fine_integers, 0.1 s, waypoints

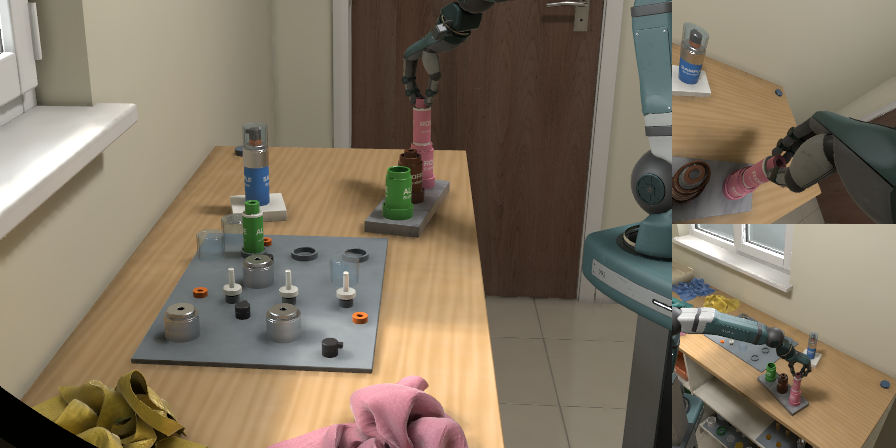R 197 -504 1001, 0 0 -100, 23 -97 0, 15, tips 15 30 124, 24 59 126, 6 60 126. Base. Camera 1145 991 1411, -42 -83 -35, -89 46 -1
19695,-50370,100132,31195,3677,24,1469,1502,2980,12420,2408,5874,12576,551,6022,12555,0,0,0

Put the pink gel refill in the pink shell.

19647,-50388,99731,31170,3792,-64,58,1739,4842,11830,2216,4917,12252,529,5050,12148,15,-1,-11
